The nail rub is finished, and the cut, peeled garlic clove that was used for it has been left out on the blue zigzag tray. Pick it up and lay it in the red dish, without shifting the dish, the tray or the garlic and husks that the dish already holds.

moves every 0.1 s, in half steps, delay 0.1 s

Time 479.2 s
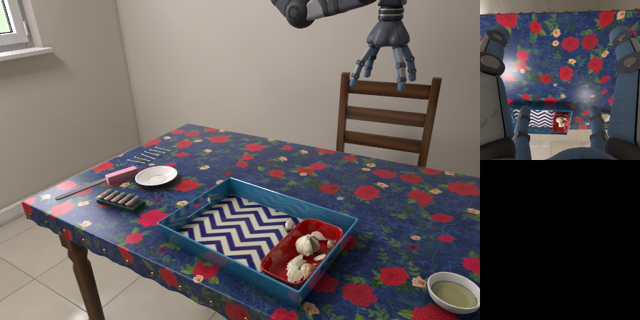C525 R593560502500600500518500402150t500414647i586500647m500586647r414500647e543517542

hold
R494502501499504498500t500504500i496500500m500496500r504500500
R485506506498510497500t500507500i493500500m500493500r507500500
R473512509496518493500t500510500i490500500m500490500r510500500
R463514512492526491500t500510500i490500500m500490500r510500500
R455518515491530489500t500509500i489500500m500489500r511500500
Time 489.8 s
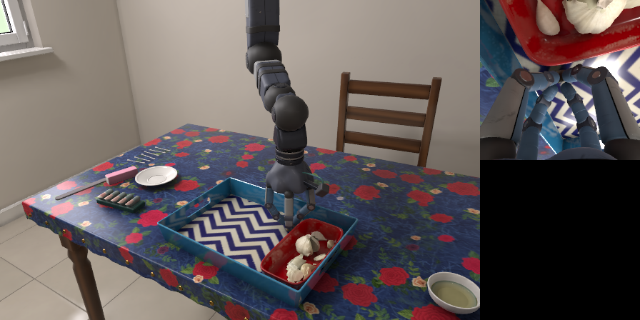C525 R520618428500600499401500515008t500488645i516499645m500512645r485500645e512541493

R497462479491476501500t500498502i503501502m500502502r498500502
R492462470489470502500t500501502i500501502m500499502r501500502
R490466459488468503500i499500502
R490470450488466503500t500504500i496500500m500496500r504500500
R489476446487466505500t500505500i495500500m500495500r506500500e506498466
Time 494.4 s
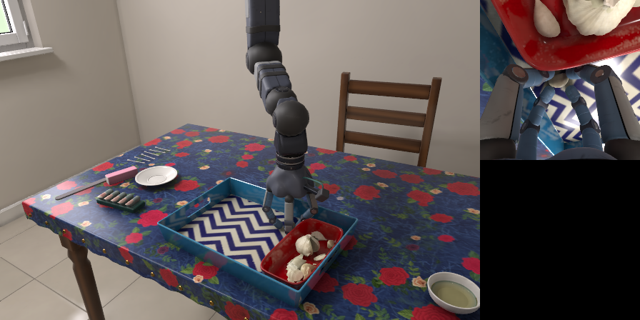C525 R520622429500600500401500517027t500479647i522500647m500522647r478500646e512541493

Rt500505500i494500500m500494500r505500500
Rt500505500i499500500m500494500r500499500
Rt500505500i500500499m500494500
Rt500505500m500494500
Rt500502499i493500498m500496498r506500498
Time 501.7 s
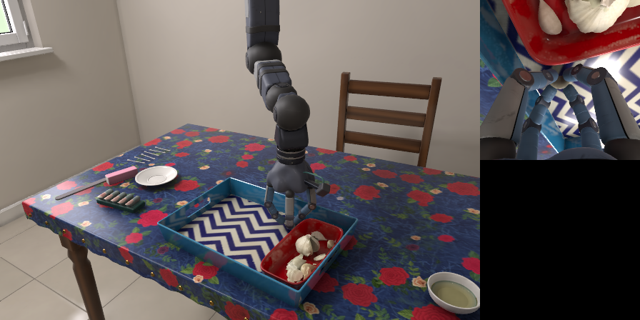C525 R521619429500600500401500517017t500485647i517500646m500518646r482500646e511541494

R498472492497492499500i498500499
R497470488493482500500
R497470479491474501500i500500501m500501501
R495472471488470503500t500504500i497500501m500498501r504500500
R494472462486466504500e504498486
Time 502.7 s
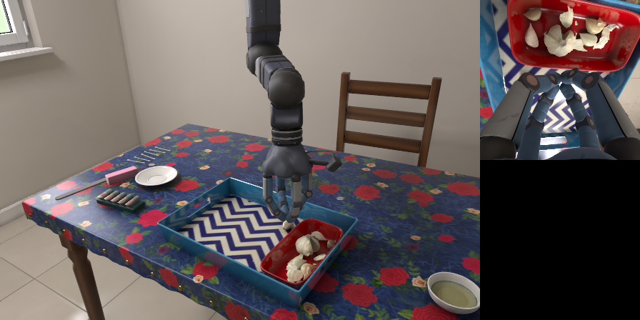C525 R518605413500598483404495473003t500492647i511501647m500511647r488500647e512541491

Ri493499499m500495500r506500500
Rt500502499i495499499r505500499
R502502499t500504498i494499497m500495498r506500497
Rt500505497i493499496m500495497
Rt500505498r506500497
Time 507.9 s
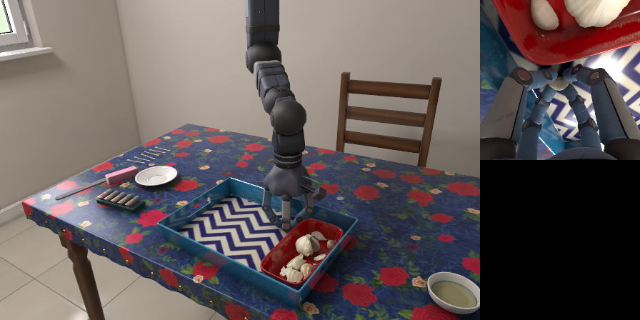C525 R519622430500600500402500518017t500484647i517500647m500517647r481500647e511541494

R497478495
R495474491497498499500
R493472488496492500500
R488470484494486501500
R487470478493482500500
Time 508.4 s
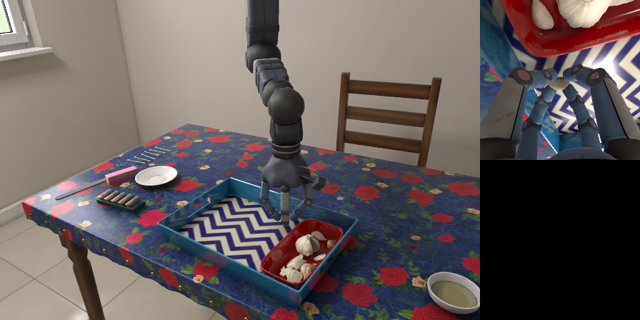C525 R518615428500600497401500514017t500484647i517500647m500517647r481500647e511541495

R482470469491478501500
R480470461488474503500
R477472453486472504500
R477476449487470505500
R480480442486468508500
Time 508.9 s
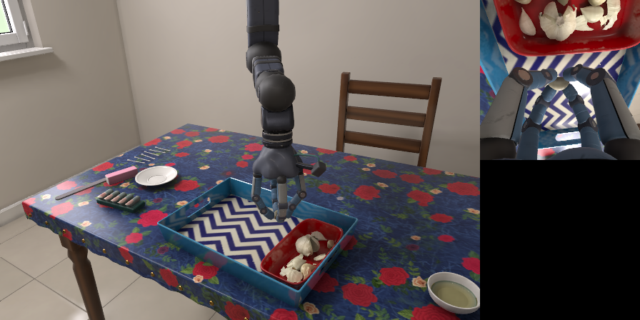C525 R513607418500599487400499490017t500484647i517500647m500517647r481500647e511541493

R485484442488466512500
R489490449489466513500
R492494451488466516500
R496502458491466517500i497500498m501497499r505500498
R500504461493466516500
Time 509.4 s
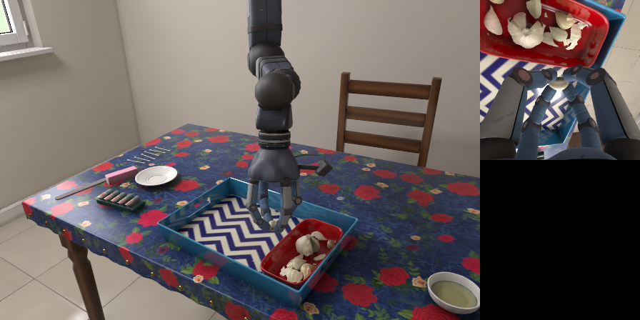C525 R509603403496597476409486460017t500484647i517500647m500517647r481500647e512540484

R502506464494468517500
R504506467493468520500
R507508473496468521500
R506510478496468521500
R507512480496468521500
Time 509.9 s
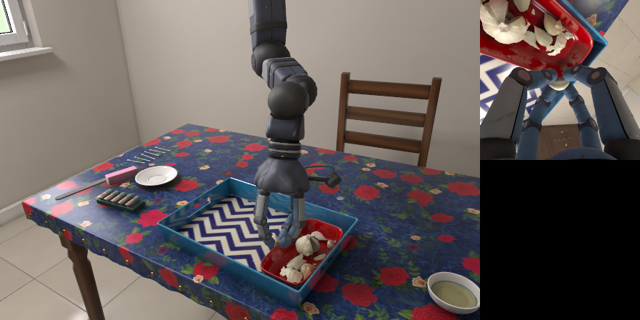C525 R510605393487594468429469436017t500484647i517500647m500517647r481501647e515539478

R507512484499470522500
R507512484500472523500
R507514489500474523500
R505514493500476523500
R503512494500478521500
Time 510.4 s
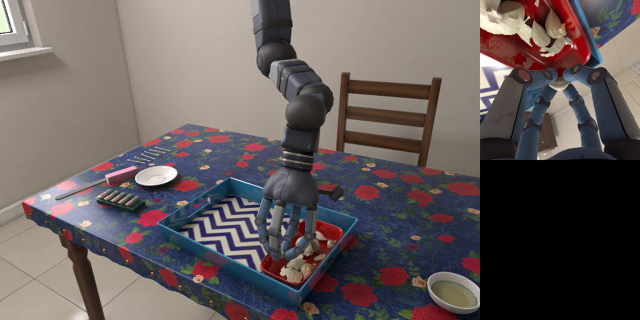C525 R512609389477590463457456421017t500484647i517500647m500517647r481501647e518538474

R502512496501480518500
R501512497501484518500
R502512496500486516500
R501512495499490514500
R498516497500494507500
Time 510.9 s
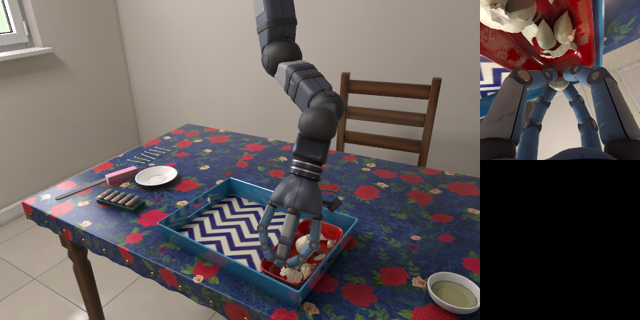C525 R512612388469586459479451415017t500484647i517500647m500517647r481501647e521537472

R498518497
R497516499i497501499m499497498
R499510498
hold
hold
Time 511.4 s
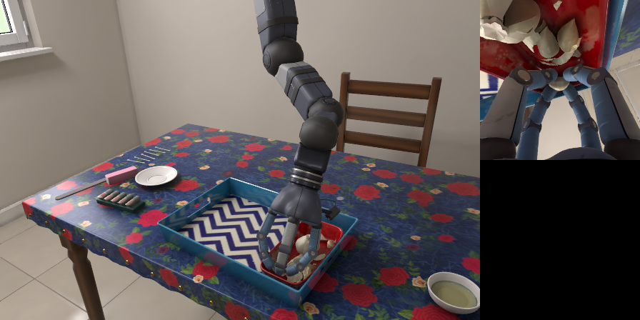C525 R511616387468585458481451415017t500484647i517500647m500517646r481501647e521537471

hold
Rt500502499m500497500r504499499
Rt500501500i499500500m500499500r501500500
Rt500499500i501500500m500501500r499500500
hold
Rt500499500i501500500
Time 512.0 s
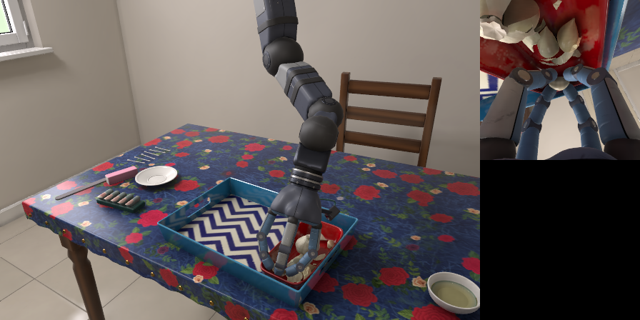C525 R511616387468585458481451415018t500483647i518500647m500518647r480501647e521537471

Rt500499500i502500500m500501500r499500500
Rt500497500i503500500m500503500r497500500
hold
Rt500497500m500502500r499500500
Rr501500500
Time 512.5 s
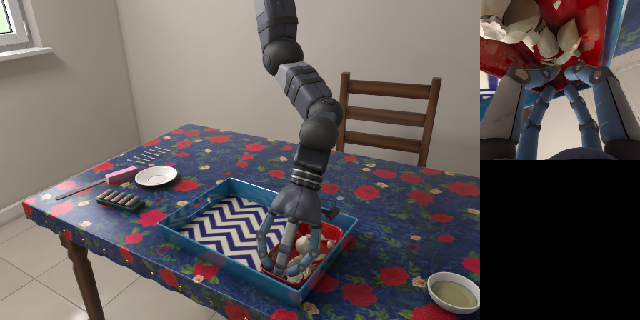C525 R511616387468585458481451415024t500480647i520500647m500520647r478501647e521537471

hold
hold
R501494502501502497500t500497500i503500500m500503500r498499500
R502484503499506491500t500494500i506500500m500506500r494499500
R501474506497506483500t500491500i509500500m500510500r491499500
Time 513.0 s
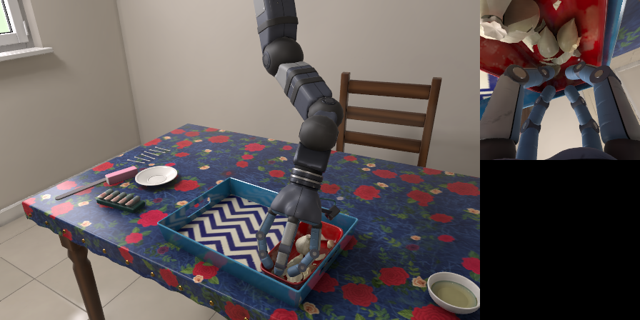C525 R511615387468585459480451415027t500478647i522500647m500521647r478501647e521537471

R502464511494504478500t500490499i511500500m500511500r489500499
R499452519486498476500t500489499i512500500m500512500r488500499
R501440530479490475500t500489500i512500500m500512500r488500500
R499432547475484480500t500488500i512500500m500513500r487500500
R499430554472482484500t500488500i512500500m500513500r487500500
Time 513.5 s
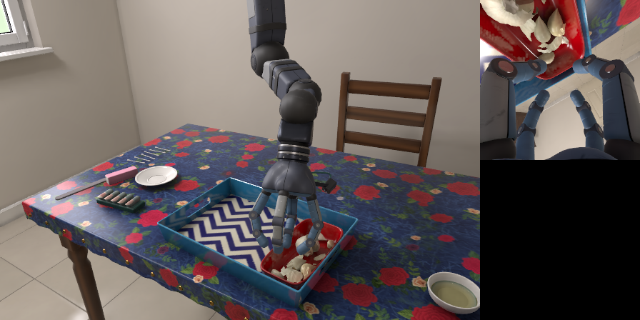C525 R512604391485586450470448420056t500463646i536500647m500536647r464500646e514540486

R497440555474486487500t500488500i512500500m500512500r487500500
R496454549478492490500t500491500i510500500m500510500r490500500
R500476528487496494500
R502492511495498499500
hold
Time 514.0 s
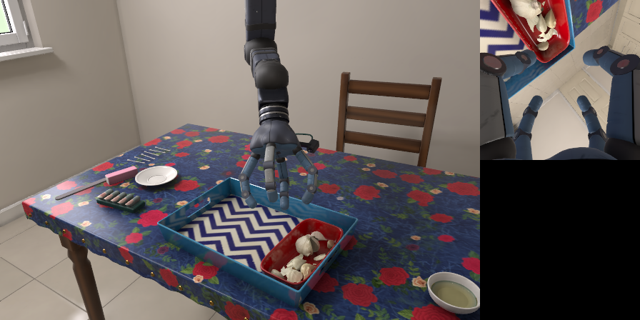C525 R512590404500575434472436428088t500448647i551500647m500551647r448500647e511539512

R500502500
hold
hold
hold
hold
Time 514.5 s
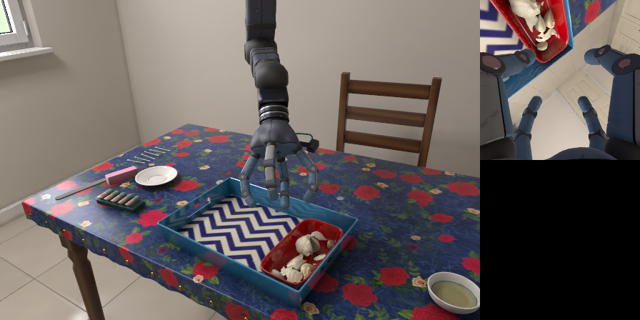C525 R512589403500574433472436429089t500447647i552500647m500553647r447500647e511539512

hold
hold
hold
hold
hold
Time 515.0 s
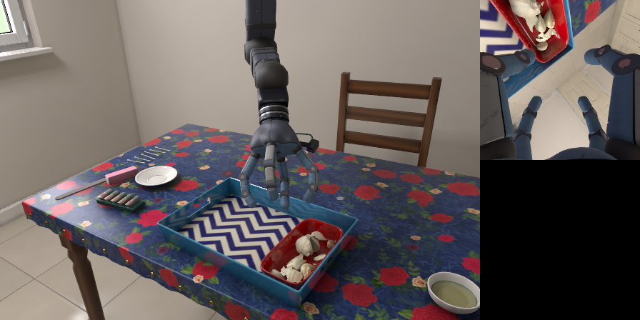C525 R512589403500574433472436429089t500447647i552500647m500553647r447500647e511539512

done
